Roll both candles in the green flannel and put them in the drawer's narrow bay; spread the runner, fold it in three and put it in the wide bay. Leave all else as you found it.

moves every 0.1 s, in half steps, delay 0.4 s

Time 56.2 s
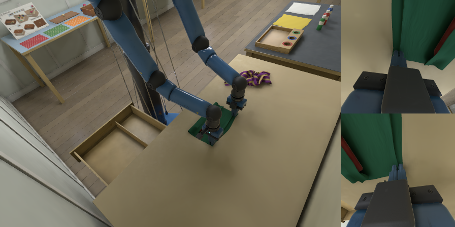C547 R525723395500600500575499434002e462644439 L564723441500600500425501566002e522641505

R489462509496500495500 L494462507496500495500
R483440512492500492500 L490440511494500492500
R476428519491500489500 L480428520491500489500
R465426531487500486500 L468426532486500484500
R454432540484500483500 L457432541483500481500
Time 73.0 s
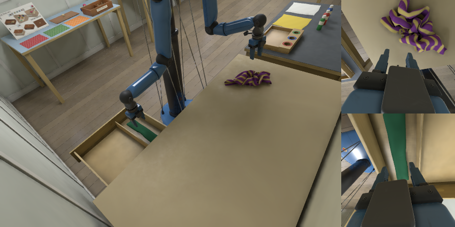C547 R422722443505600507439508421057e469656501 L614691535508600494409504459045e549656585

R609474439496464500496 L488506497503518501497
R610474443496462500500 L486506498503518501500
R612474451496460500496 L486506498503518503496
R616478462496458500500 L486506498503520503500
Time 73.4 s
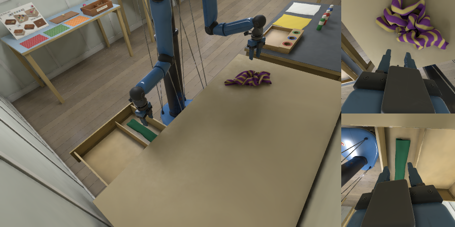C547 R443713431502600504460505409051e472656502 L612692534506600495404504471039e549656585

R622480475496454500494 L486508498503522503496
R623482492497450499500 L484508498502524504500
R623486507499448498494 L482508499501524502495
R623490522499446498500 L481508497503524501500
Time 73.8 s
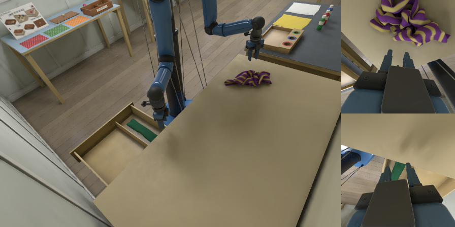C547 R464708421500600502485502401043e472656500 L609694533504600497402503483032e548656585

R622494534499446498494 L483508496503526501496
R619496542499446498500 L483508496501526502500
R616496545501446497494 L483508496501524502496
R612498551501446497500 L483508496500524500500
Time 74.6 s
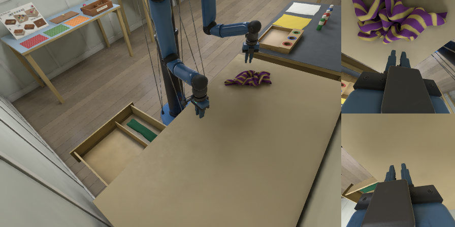C547 R519704431499600500563500422019e478656499 L602698532501600499403501523015e545656587

R571502596501460497500 L488510499500516500497
R560502601501462497500 L490510498500514500500
R553504606502464499497 L490510498500512500500
R548504608502468499500 L491510500500512500500
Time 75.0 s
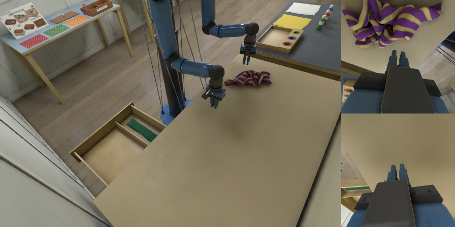C547 R537704446499600500584501446011e480656500 L599700531500600500407500536011e544656588

R545504607502468499500 L493510499500512500500
R545506607502468499500 L493510499500512500500
R546506609502468499493 L491510500500512500493
R544504605502468499500 L491510500500510500500
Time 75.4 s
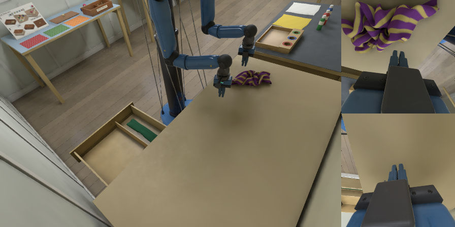C547 R550704471500600500597500474007e479656505 L597702531500600500412500547007e543656589

R541504598502470499500 L493510499500510500500
R535502579502478499500 L495508498500508500500
R525502557502484499500 L495504498500506500500
R514502531 L497502499
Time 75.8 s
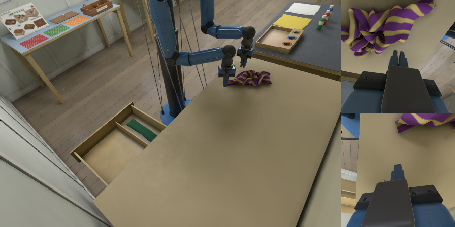C547 R560705493500600500600500498000e482656506 L595705531500600500416500554007e542656590

hold
hold
R500500500500498500500
hold
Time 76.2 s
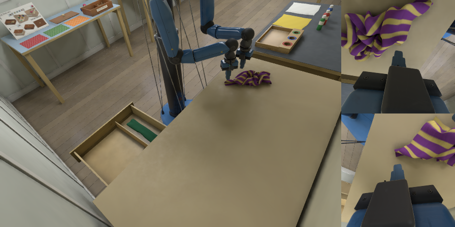C547 R565706506500600500599500510000e486655507 L594706530500600500419500558000e542656591

R500500500500500500500
hold
hold
R499516503 L502516504
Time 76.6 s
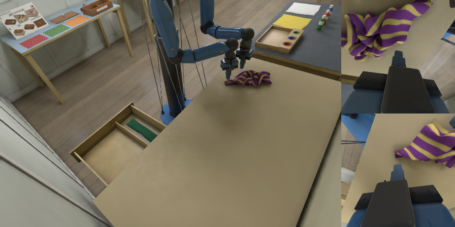C547 R565706506500600500599500511000e486655507 L594706530500600500419500558000e542656591

R499534503500498500500 L503534507
R498550501 L502550510
R500558500500498500500 L501560508
R500552500 L502554504
R501540502 L500540500
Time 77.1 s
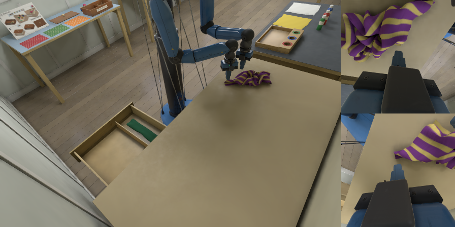C547 R565709506500600500599500511000e486655507 L594709531500600500419500558000e542656591

R500524504 L496522495
R499512507 L492512492
R498508505 L495508493
R496508502 L497508499500502500500
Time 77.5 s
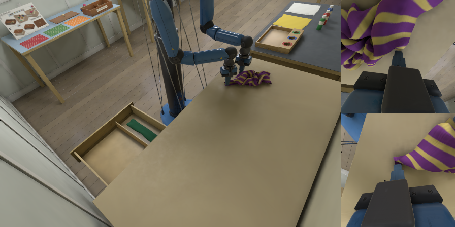C547 R565721507500600500599500512000e486655507 L595721532500600500419500558000e541656591

R482504495500502500500 L492504512500504500500
R467504489500506500500 L483504525500508500500
R456504484500510500500 L477504532500510500500
R450504485500510500500 L474504535500512500500
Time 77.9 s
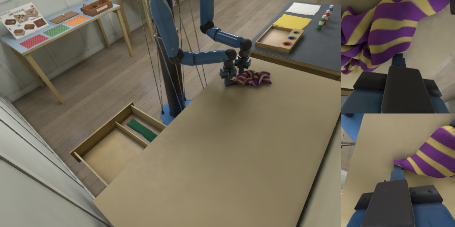C547 R565723508500600500599500512000e486655507 L594723531500600500419500559000e541656591

R448504486500510500500 L475504537501512502500
R449504483501510502500 L475504537501512502500
R451504482499510503500 L475504537502512499500
R452504484499510503500 L475504537502512499500
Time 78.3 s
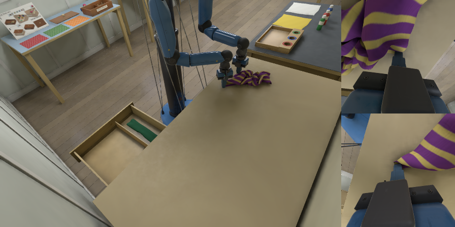C547 R557723505501600500600499507000e477656507 L589723537501600499423501564000e537656597

R454504485500510500500 L476504535501512502500
R459504487499508498512 L480504529500510500512
R479502492500504489500 L490502513497506497500
R500500496498502481523 L502502499495502493523
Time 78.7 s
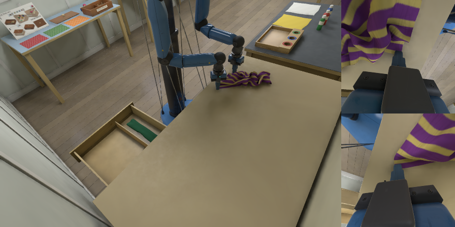C547 R548723502500600500600500500000e470656507 L585723543501600499429501570000e532655602

R512500497 L508502492
R513502499499500503528 L509502492500500500528
R513504499 L509504492503500503500
R512504497501500506511 L509504492503500503511
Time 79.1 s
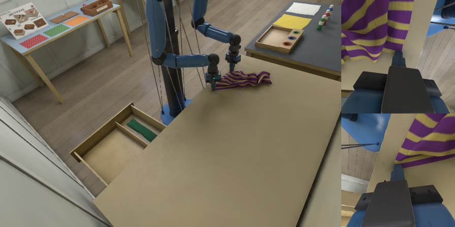C547 R542723500506600500600494495000e460655508 L582723548502600497433503574000e527653606

R513504499 L509504492
R511504500500500504500 L508504494
L507504495500500500497
hold
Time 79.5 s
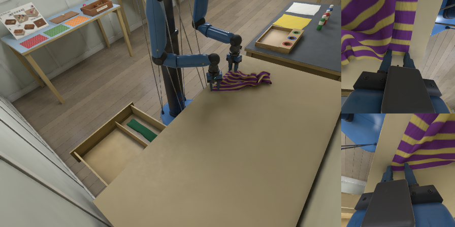C547 R545723500506600500600494495044e462655508 L584723545502600498433503574044e529654604

L502504499500500500509
hold
L502502499499500498500
hold
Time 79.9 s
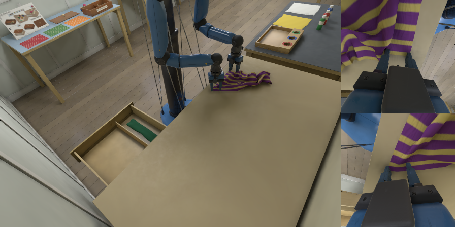C547 R546723500504600500600496495044e465656508 L585723544501600498433502574044e530654603

hold
hold
hold
R502504499500500504500 L502504499501500502500
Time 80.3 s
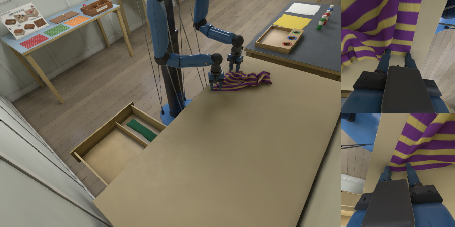C547 R546723500504600500600496495044e465656508 L585723544501600499433502574043e530654603

R502506499501500508490 L502504499503500503490
R505504498501500506490 L505504496503500501490
R510504498501500502490 L506504493500500500490
R511504500 L506504493
R509504500500500500490 L507504495500500500490
